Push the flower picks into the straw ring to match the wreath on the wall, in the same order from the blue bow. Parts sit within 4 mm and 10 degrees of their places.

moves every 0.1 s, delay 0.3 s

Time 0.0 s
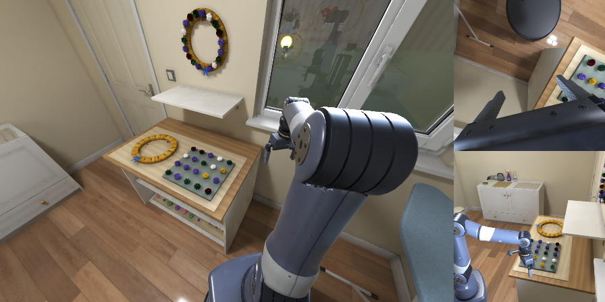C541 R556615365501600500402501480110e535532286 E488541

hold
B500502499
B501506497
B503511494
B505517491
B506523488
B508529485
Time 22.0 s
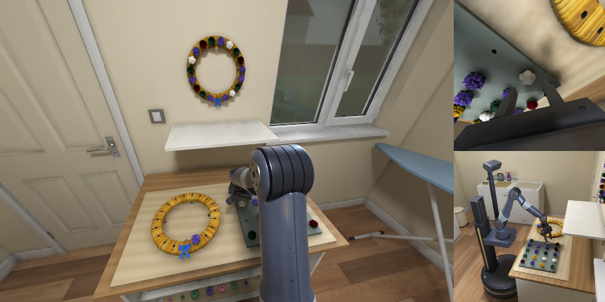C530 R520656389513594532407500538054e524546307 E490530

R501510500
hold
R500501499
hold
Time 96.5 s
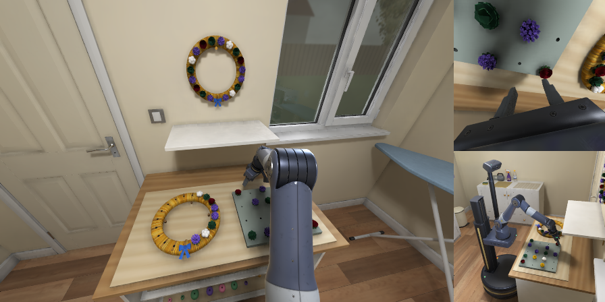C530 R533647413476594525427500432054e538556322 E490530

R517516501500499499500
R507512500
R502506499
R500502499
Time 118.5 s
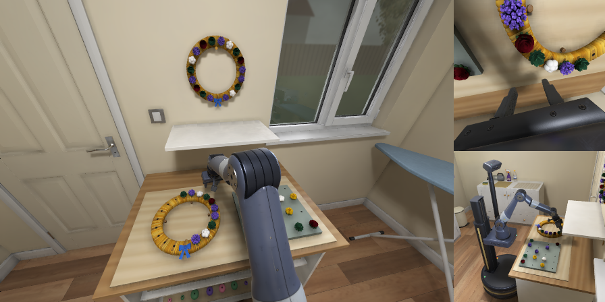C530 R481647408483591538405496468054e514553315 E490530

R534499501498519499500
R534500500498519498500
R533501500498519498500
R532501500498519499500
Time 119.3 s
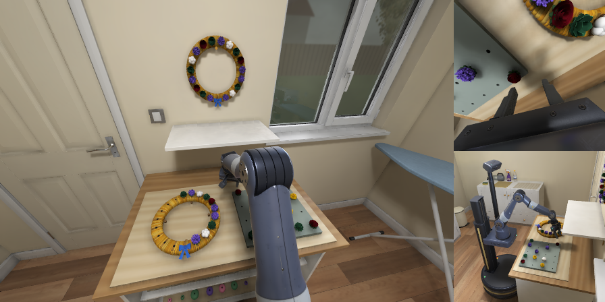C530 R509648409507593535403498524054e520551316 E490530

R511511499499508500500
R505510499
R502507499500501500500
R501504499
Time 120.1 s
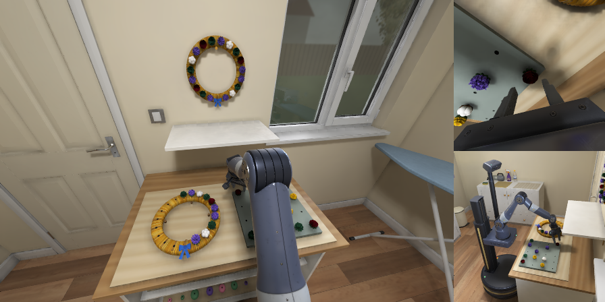C530 R518655409515594530410500544054e522555320 E490530

hold
R500500499
hold
R500500499
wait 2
R498504501
R497508502
R498513502
R499514500500500500492
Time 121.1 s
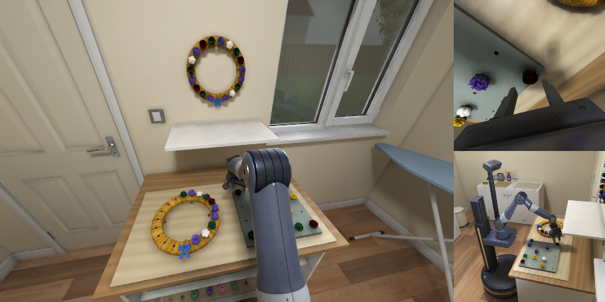C530 R518655409515594530410500544054e522555320 E490530

R500514499
R501510499
R501504499501500500500
hold
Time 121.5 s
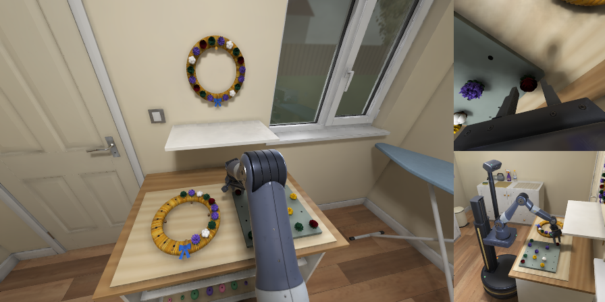C530 R517661410515594530410500544046e521557323 E490530

R500499499
R500499500500500500460
R500499500500500500460
R501499499500500500460
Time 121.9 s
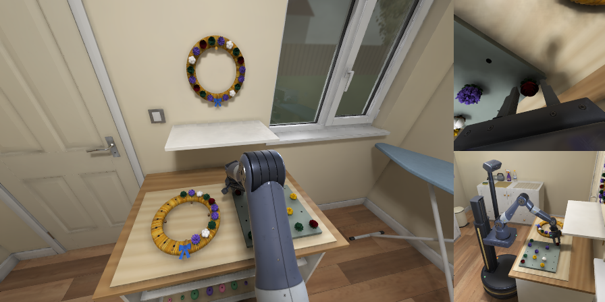C530 R517663410515594531410500544046e520558324 E490530

hold
hold
hold
R500493500
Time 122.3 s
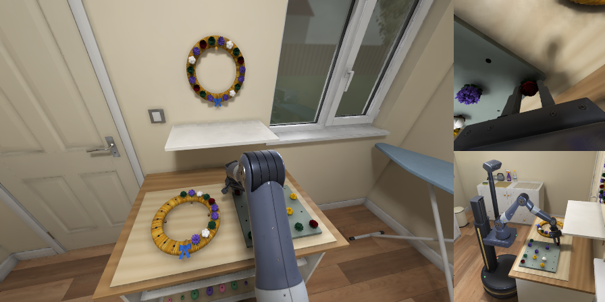C530 R517663410515594531410500544035e520558324 E490530

R500485500
R500471499
R496460498
R483459496
R467465495
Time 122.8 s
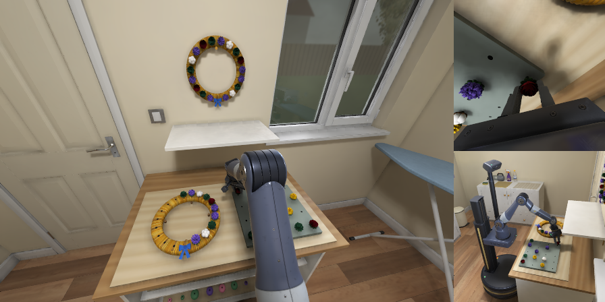C530 R517659410515594531410500544034e521557323 E490530

R455479494
R449491493
R446498492
R446499492
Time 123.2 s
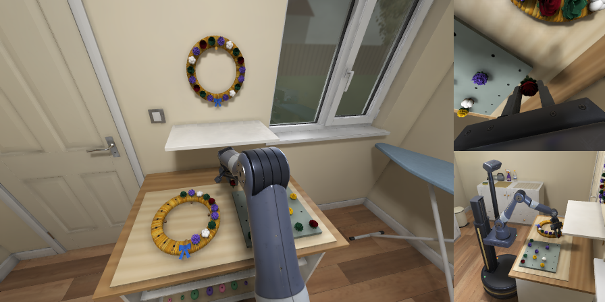C530 R507643409515594531410500544034e518552317 E490530

R447500492
R448499492
R446499492
R447499493
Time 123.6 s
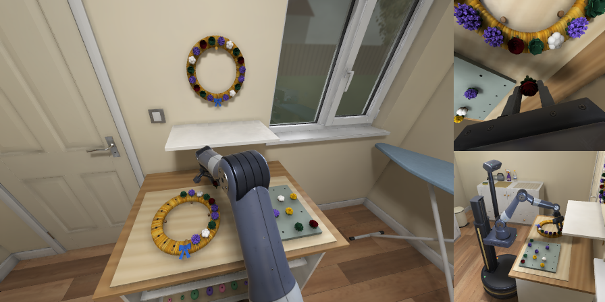C530 R484642406516594531410500544034e509555316 E490530

R446500493
R446500492
R446500492
R450502493
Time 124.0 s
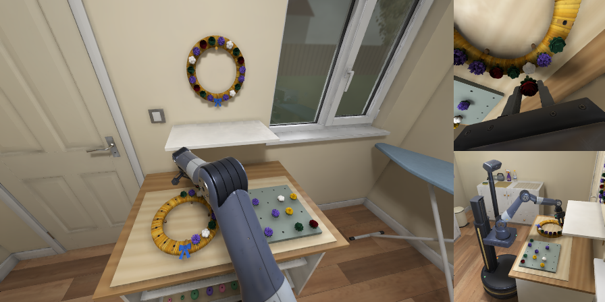C530 R460642403516594531410500544034e497560317 E490530

R458508494
R469514495
R483515497
R495511499
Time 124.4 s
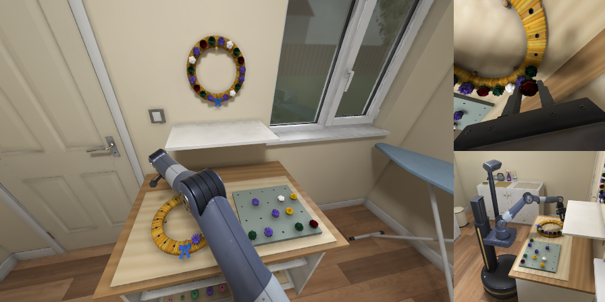C530 R437643400515594531410500544034e484571319 E490530

R500505500
hold
hold
R501499499
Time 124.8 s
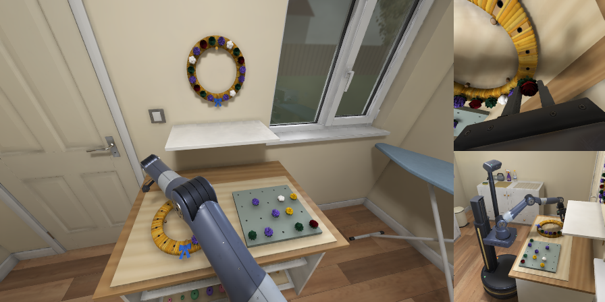C530 R431649399515594531410500544034e479578320 E490530

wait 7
R502498500
hold
hold
R501499499
hold
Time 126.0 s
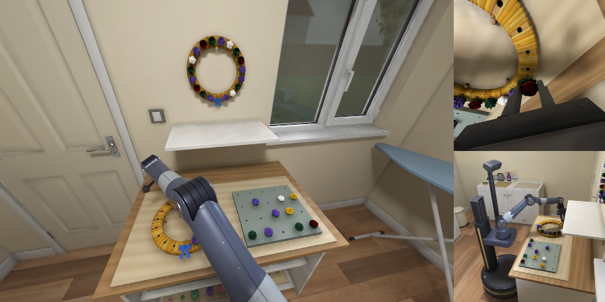C530 R431649400515594531410500544034e479578320 E490530

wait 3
R499506500
R497512500
R498514500
R500512500
R501512499
R501513499
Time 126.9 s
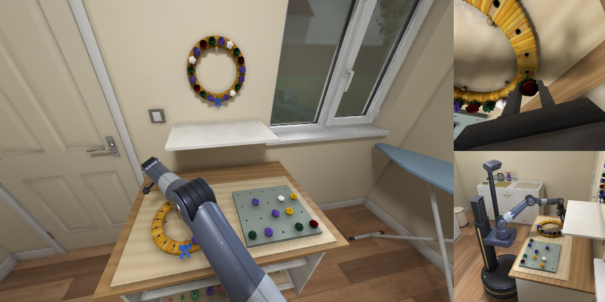C530 R430653400515594531410500544034e478580321 E490530

R501515499
R501520499
R501521499
R501518499
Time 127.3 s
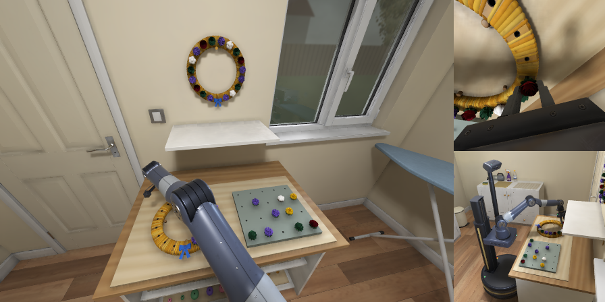C530 R430658400515594531410500544034e477581321 E490530

R501514499
hold
hold
hold
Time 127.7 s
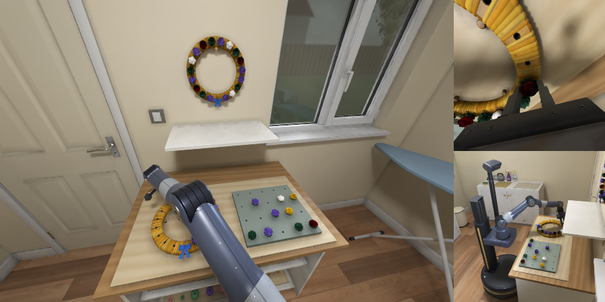C530 R429662400515593532410499544035e476583322 E490530

R501505499
R501499499498499500512
R501497499
R501497499499500501500
hold
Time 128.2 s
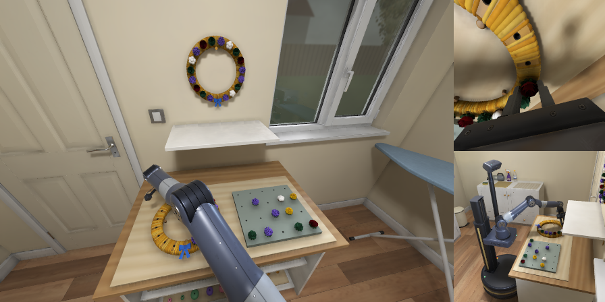C530 R430662400516594532410500544034e476583322 E490530

R501497500
R501493500
R502486499
R506474499
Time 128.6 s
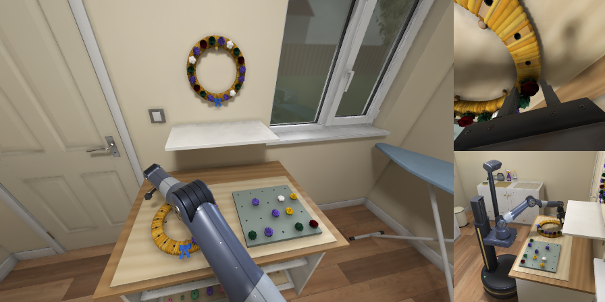C530 R430661400515594530410500544046e477583322 E490530

R512467499500499500500
R529473497500498500500
R544483496500497500508
R551492496500497500500
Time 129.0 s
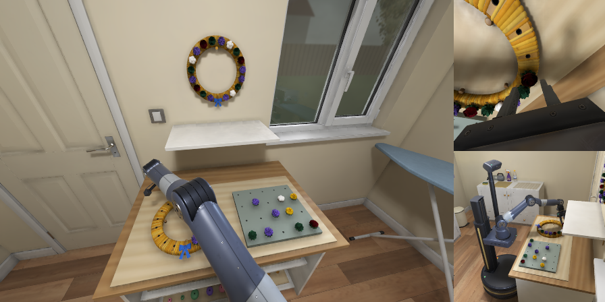C530 R431653400515594530410500544046e478580321 E490530

R554497496500498500500
R554499496500498500500
R554499496500497500500
R553500496500497500500
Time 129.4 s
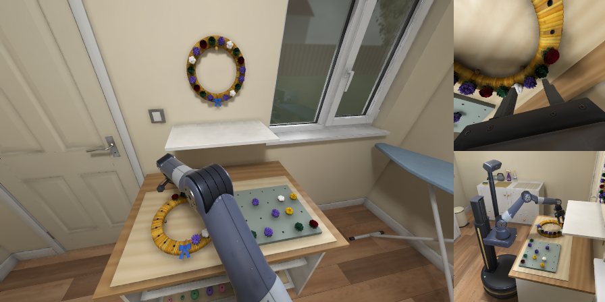C530 R449647399514594531408500540054e489566317 E490530

R552499496500498500500
R553499496500498500500
R553499496500497500500
R554499496500497499500
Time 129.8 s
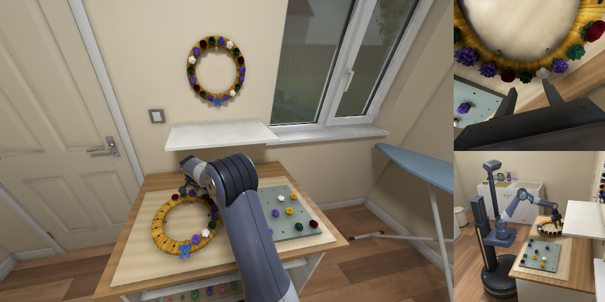C530 R472647397512594532407500536054e502555313 E490530

R554499496500497499500
R553499496500498500500
R552500496500498500500
R552500496500497500500
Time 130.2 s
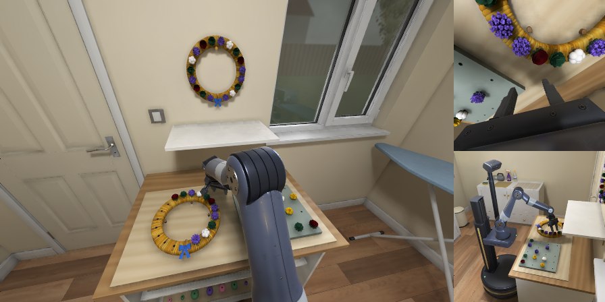C530 R495647395511594532405500532054e513549309 E490530

R552500496500497500500
R551501496500498500500
R550504497500498499500
R540510498500498499500
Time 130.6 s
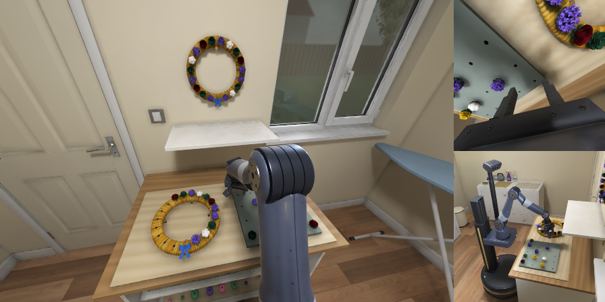C530 R517647394509594533404500528054e523545305 E490530

R528516498500498500500
R516516498
R506511499
R501506499
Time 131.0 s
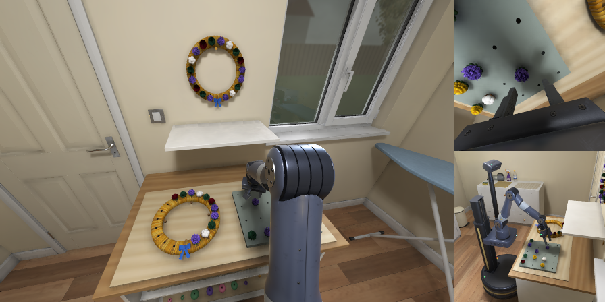C530 R536651393508594533403500525054e531544305 E490530

hold
hold
hold
hold
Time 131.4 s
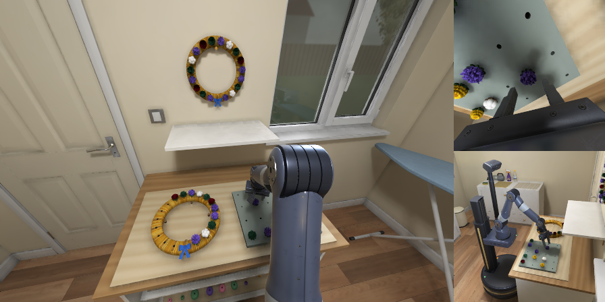C530 R539655392508594533403500524054e533545307 E490530

hold
hold
R499500500
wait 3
R501504499
R500508500
R500513500
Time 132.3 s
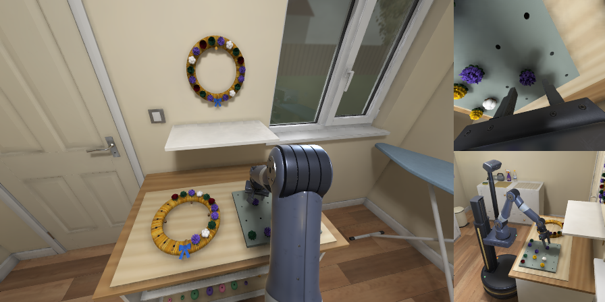C530 R539655392508594533403500524054e532546308 E490530

R500515500500500500491
R501514499
R501509499
R500505499
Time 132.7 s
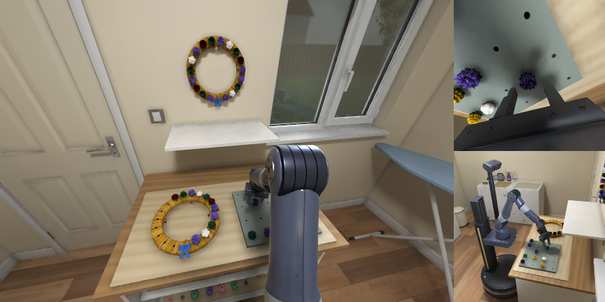C530 R539659392508594533403500524054e532547310 E490530

hold
hold
R501499499500500500460
R501499499500500500460
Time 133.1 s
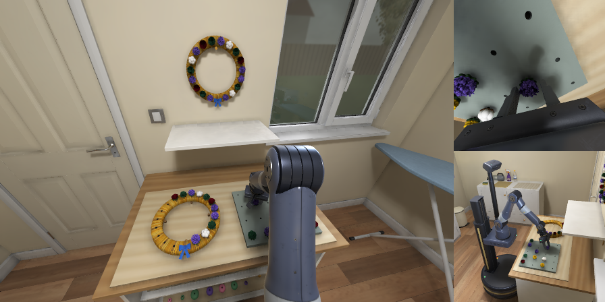C530 R539663392508594533403500524045e532548312 E490530

R500499499500500500460
hold
hold
R501500500
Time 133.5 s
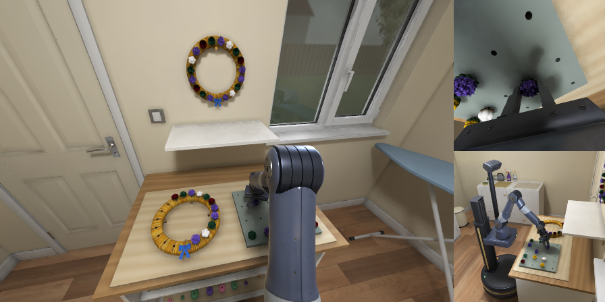C530 R539663392508594533403500524035e532548312 E490530

hold
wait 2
R500494499
R500486499
R500472499
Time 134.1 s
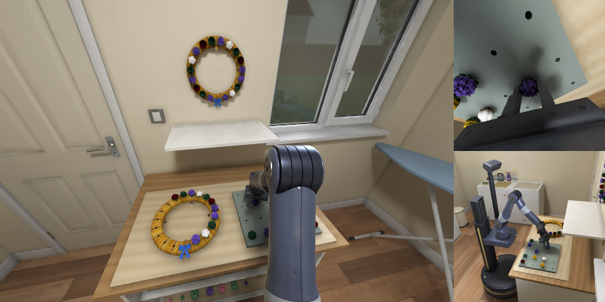C530 R539663392508594533403500524034e532548312 E490530

R497462500
R485460499
R471464499
R459477499
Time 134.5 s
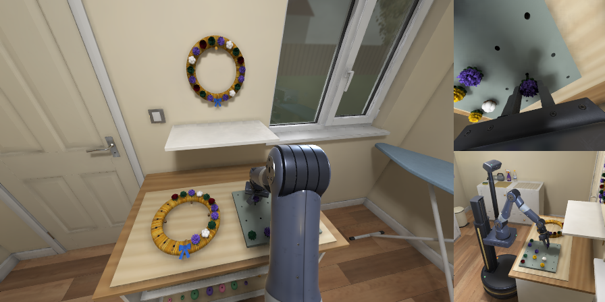C530 R539655392508594533403500525034e532546309 E490530

R451490499
R448497499
R447499499
R447500498
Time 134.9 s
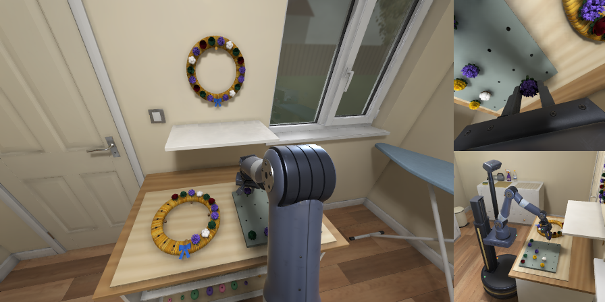C530 R525642392509594533403500525034e528542301 E490530

R448500498
R449500498
R447499499
R448499499
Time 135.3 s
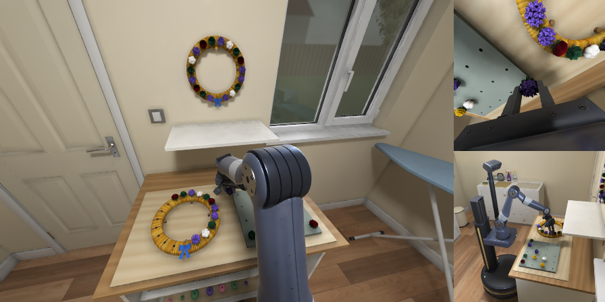C530 R504642392509594533403500525034e520544302 E490530

R449499499
R448500498
R447500498
R447499499
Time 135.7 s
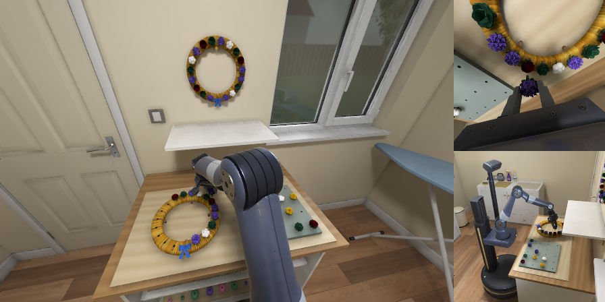C530 R479642392509594533403500525034e510547305 E490530

R448499499
R448499499
R448499499
R449500499
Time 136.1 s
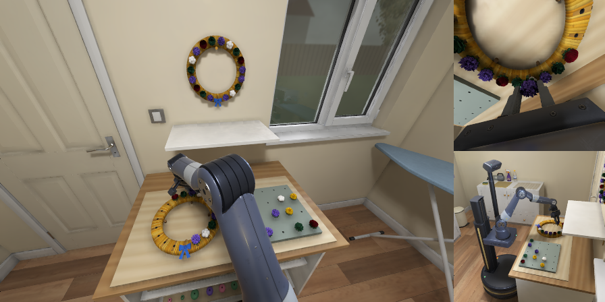C530 R456642392509594533403500525034e499553309 E490530

R452503499
R461509499
R472515499
R485515499
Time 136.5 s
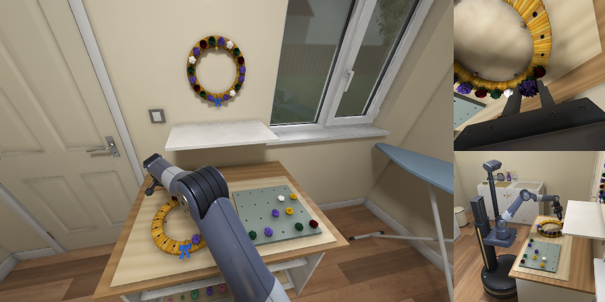C530 R433642391509594533403500525034e486564312 E490530

R495511499
R500505499
hold
hold
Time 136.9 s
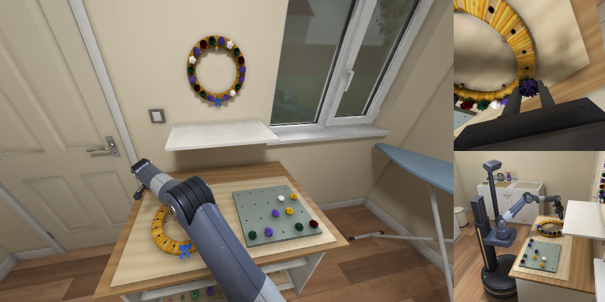C530 R422648391508594533403500525034e477574315 E490530

hold
hold
hold
R502498499
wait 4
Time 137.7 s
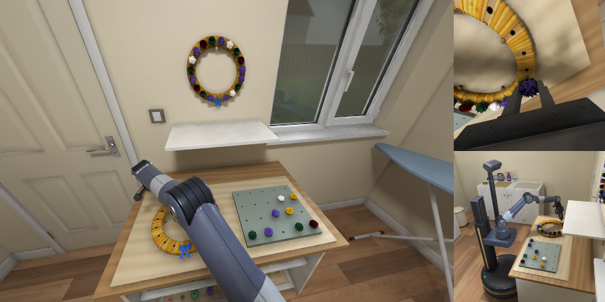C530 R422649391508594533403500525034e477574315 E490530

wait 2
R501506500
R501512501
R501514501
R501511500
R501512499
R501513499
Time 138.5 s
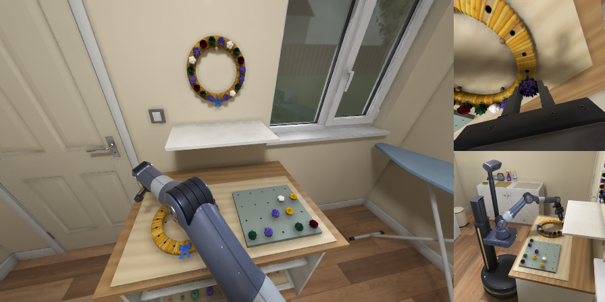C530 R422652391508594533403500525034e477575315 E490530

R501515499
R501520499
R501521499
R501516499
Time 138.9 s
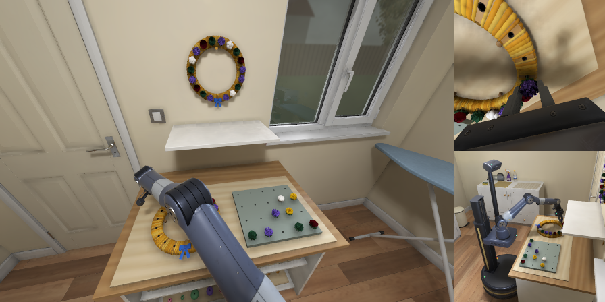C530 R422657392508594533403500525034e476576316 E490530

R501513499
hold
hold
R501505499
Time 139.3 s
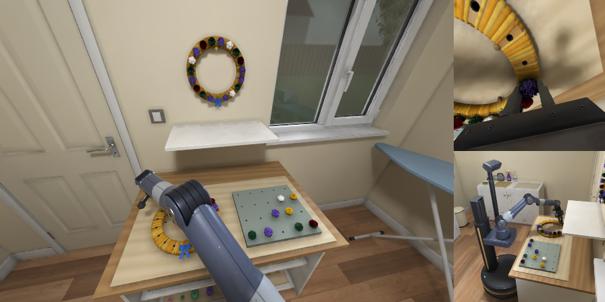C530 R422662392508594534403499525034e475578317 E490530

R501499499498500500512
R501497499
hold
hold
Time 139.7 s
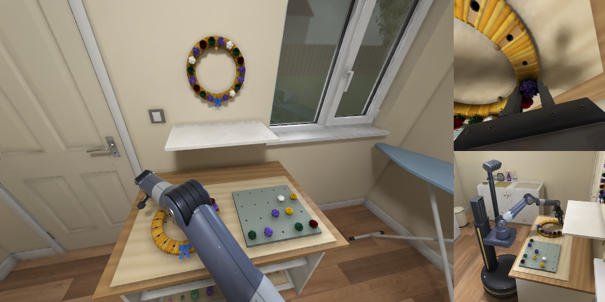C530 R422661392508594534403500524034e475578317 E490530

hold
hold
R501498500
R501493500
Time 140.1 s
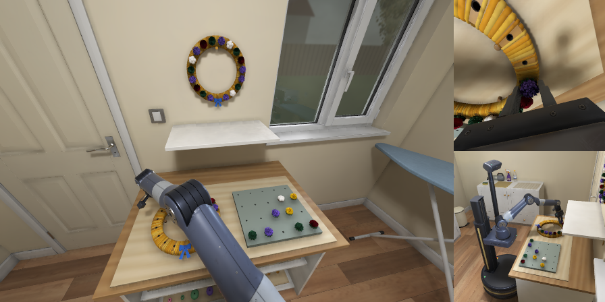C530 R422661391508594533403500524038e475578317 E490530

R502485499
R508473499501499500500
R517466500
R534473501500498500500
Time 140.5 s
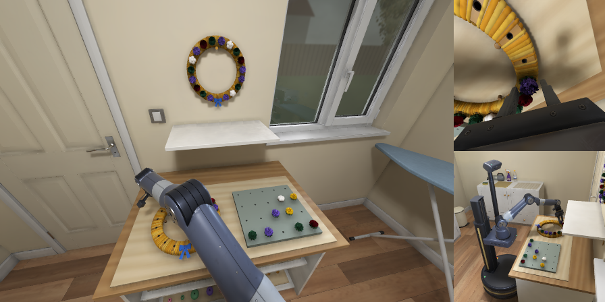C530 R422659392508594533403500524046e476578316 E490530

R548485502499497500500
R555494502500496500500
R556497502500496500508
R556499502500497500500
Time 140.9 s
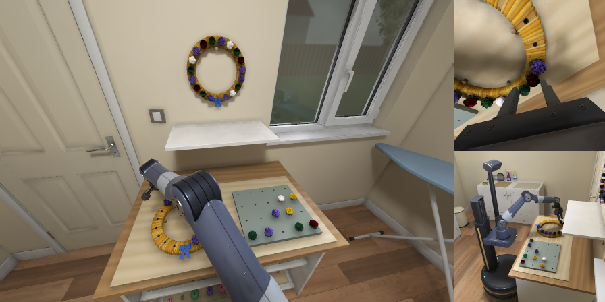C530 R432648392507594533402500522046e482568314 E490530

R557499502500497500500
R557499502500496500500
R556499502500497500500
R555500503500497499500
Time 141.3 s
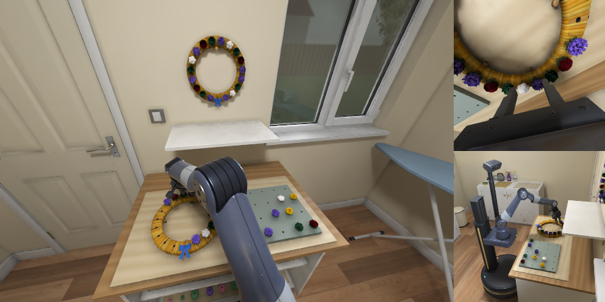C530 R453647393506594534402500517054e496557311 E490530

R555500503500497499500
R556499502500497500500
R556499502500496500500
R556499502500496500500
